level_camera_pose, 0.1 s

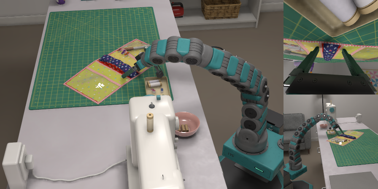R -69 1055 1544, -53 71 46, -66 0 -75, 80. Camera 1975, -1 61 79, 100 2 0
R483764636447571546434500425080

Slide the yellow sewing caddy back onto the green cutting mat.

R478765642443571541442500418080
